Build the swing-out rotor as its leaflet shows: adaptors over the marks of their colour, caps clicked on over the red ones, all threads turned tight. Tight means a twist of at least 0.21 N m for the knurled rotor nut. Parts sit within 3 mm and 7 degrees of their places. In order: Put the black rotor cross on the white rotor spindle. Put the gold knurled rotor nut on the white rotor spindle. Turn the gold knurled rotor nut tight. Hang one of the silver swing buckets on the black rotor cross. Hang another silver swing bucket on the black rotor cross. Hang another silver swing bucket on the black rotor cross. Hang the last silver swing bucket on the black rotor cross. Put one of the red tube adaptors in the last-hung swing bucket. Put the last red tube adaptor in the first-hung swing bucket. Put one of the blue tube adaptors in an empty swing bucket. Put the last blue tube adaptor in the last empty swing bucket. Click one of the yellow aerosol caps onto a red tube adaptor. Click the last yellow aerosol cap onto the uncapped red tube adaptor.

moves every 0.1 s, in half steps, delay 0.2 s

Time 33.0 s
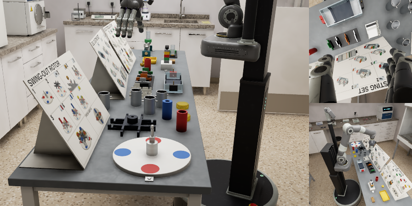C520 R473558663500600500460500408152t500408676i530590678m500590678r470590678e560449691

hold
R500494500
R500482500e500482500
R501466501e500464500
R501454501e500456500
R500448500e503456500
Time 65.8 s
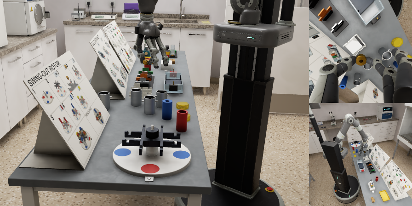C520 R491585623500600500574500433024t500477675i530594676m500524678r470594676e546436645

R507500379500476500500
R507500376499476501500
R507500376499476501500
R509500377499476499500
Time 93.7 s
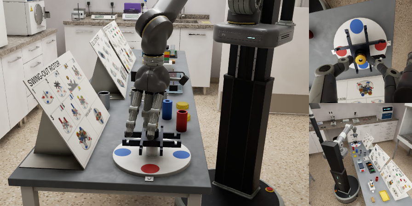C520 R499601487500600500492500400038t500468676i530625657m500530678r470624657e542491566

R500498500500410500500
R501498501500410500500
R500500500500410500500
R500500500500410500500
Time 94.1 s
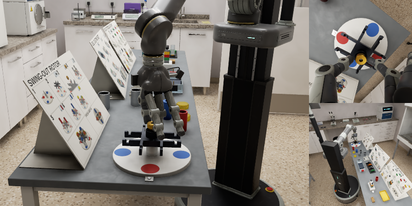C520 R499601487500600500558500418038t500468676i530625657m500530678r470624657e539492568

R500500500500410500500
R500500500500410500500
R500500500500410500500
R500500500500414500500
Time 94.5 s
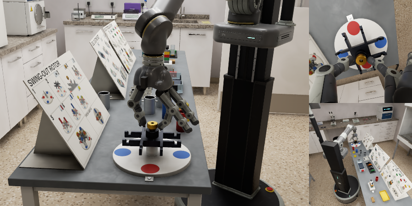C520 R499601487500600500597500475038t500468676i530625657m500530678r470624657e536493570

R500500500500422500500t500503500m500496500
R500500500500442500500t500504500e487510507
R500500500500464500500t500504500m500496500
R497500500500482500500t500504500m500496500
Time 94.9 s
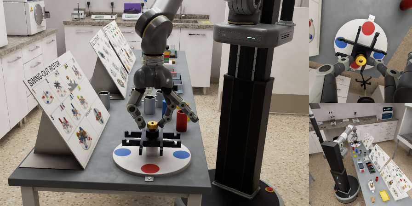C520 R499601487500600500595500532034t500470675i530625657m500527678r470624657e534494571

Rt500504500m500501500
R500500500t500504500
Rt500504501
Rt500499500m500499500
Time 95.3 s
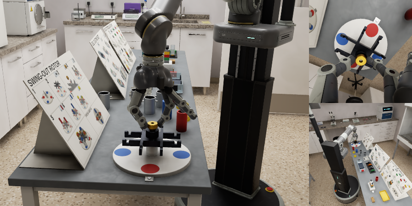C520 R499601487500600500592500540030t500475676i530625657m500527678r470624657e534495571

Rt500510496i500496503m500481494r500497503
R500500500500502500500t500522491i500493506m500464485r500493506
R500500500500512500500t500530486i500492506m500455476r500493506
R500498500500528500500i500492506r500492506
R500498500500552500500t500530486i500492506m500455476r500492506
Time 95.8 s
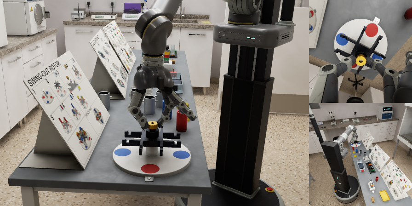C520 R499601487500600500593500536024t500477675i530619662m500524677r470619662e534495571

R500498500500572500500i500492505r500492506
R500498500500584500500i500492505r500492505
R500498500500590500500i500492505r500492505
R499498499500590500500i500492505r500493504
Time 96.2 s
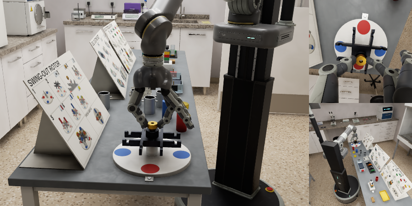C520 R499601487500600500599500486024t500477675i530609668m500524677r470609669e535494570

R499498499499590501500i500492504r500493504
R499498499500590503500i500492504
R499498499500592500500i500493503r500496502
R497498497500592500500
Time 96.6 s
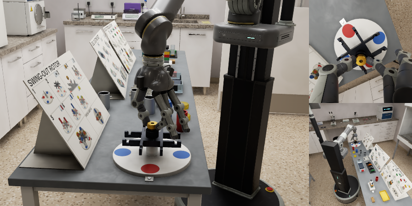C520 R499601487500600500567500426024t500477675i530599674m500524677r470601674e538492568

R496498498500590500500r500497501
R496498498500590500500
R496498498501590501500r500497501
R496498498500590503500
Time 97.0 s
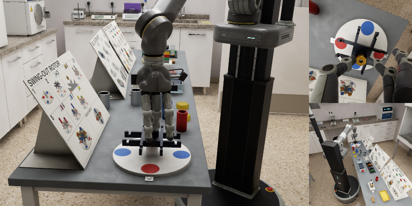C520 R500601487501600500503500400024t500477675i530595676m500524677r470597675e541491566

R494498500499592501500
R494498500500592500500
R494498500500590500500e506502492
R493498501501590501500
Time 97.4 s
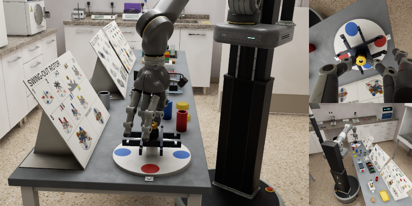C520 R500601487500600500437500422024t500477675i530595676m500524677r470596676e545491564

R493498501501592501500
R493498501500592500500
R494498503500590500500
R494498503501590501500
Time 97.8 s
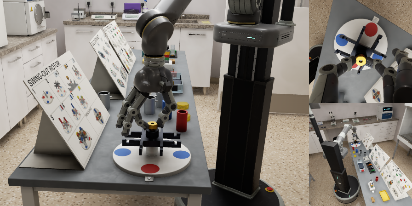C520 R500601486500600500402500481024t500477675i530595676m500524677r470596676e547491562

R494500503501590501500
R496500504500590500500
R496498504500592500500
R496500504501592501500
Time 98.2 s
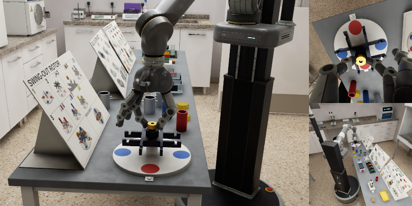C520 R500601486501600500413500549024t500477675i530595676m500524677r470596676e551491560

R496500504501592501500
R497498506500592500500
R497500506500590500500
R497500506501586501500
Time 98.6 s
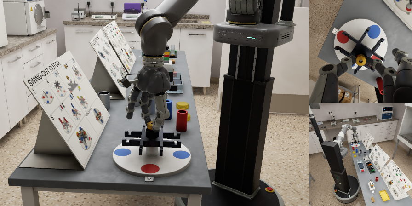C520 R499601486500600500466500594024t500477675i530595676m500524677r470596676e555492558

R498498504501578501500
R498500504500558500500
R498500504500538500500
R498498504500518500500
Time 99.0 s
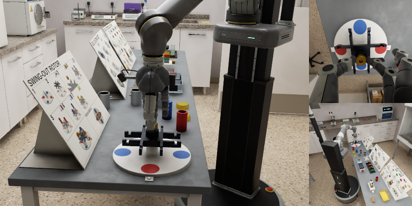C520 R499601486500600500522500598024t500477675i530595676m500524677r470596676e558493556

hold
hold
Rt500516494m500476491
Rt500501500m500499500
Rt500499500m500501500
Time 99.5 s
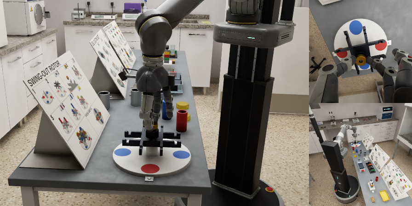C520 R499601486500600500530500595024t500476675i530595676m500524677r470596676e558493555

Rt500498500m500502500
Rt500497499m500503499
Rt500495500i500509496m500504500r500508496
Rt500494500i500516492r500517491
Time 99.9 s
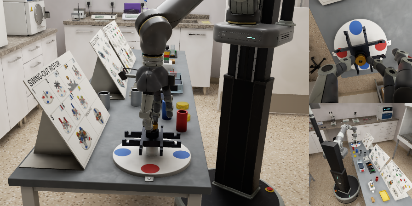C520 R499601487500600500530500595030t500473676i530595676m500526678r470596676e558493555

Rt500496500i500521488r500517490
R501500499500494500500i500518488r500516489
R501500499500482500500i500513490r500513490
R500500500500462500500i500508493r500510492
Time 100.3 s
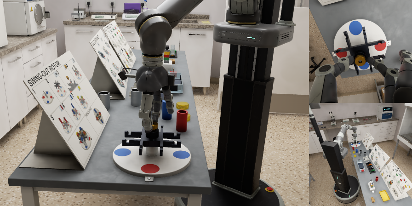C520 R499601487500600500528500596038t500468676i530616664m500529678r470614666e558493556

R500500500500438500500r500506495
R500500500500420500500
R500500500500412500500i500501499
R500500500500410500500
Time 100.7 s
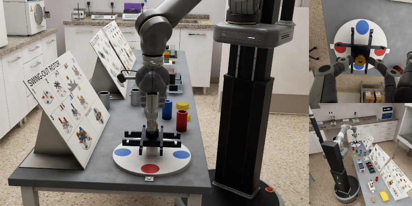C520 R499601487500600500484500599039t500468676i530624658m500530678r470624658e556492557

R501500501500410500500e474494513
R499498501500410500500i500501500
R499498501499410499500
R500500500500410497500
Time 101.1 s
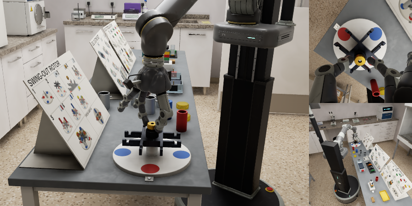C520 R499601487499600500424499565039t500468676i530625657m500530678r470624657e551491560

R500500500500410500500
R500500500500410500500
R501500501500410500500
R501500501500410500500
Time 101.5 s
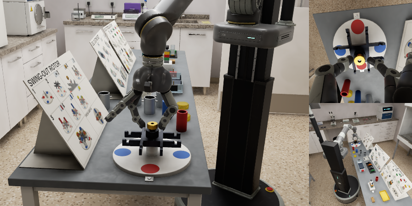C520 R499601487500600500400500501039t500468676i530625657m500530678r470624657e548491562

R500500500500410500500
R500498500500410500500
R500500500501410499500
R500500500501410499500
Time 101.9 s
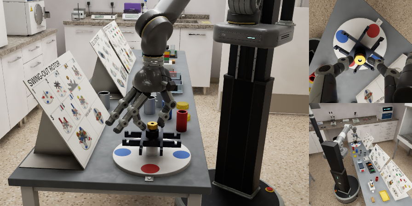C520 R499601487500600500423500436039t500468676i530625657m500530678r470624657e545490564

R500500500500410500500
R500500500500410500500
R500498500500410500500
R500500500500410500500
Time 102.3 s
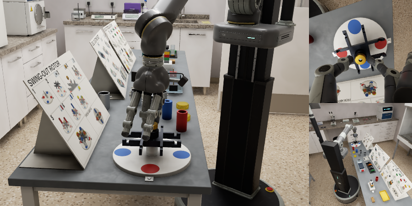C520 R499601487500600500483500402039t500468676i530625657m500530678r470624657e542491566

R500500500500410500500
R500500500500410500500
R499500501500410500500
R500500500500410500500
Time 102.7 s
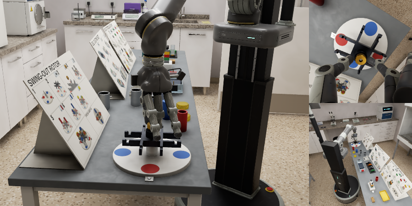C520 R499601487500600500550500414039t500468676i530625657m500530678r470624657e539492568

R500500500500410500500
R500500500500410500500
R500500500500410500500
R500500500500412500500
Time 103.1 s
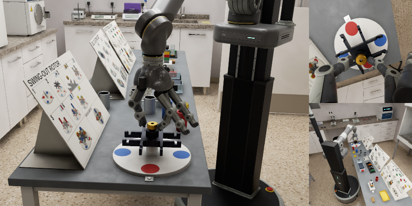C520 R499601487500600500594500467039t500468676i530625657m500530678r470624657e536493570

R500500500500416500500
R500500500500430500500t500504500m500496500
R500500500500452500500
R500498500500474500500t500504500m500496500
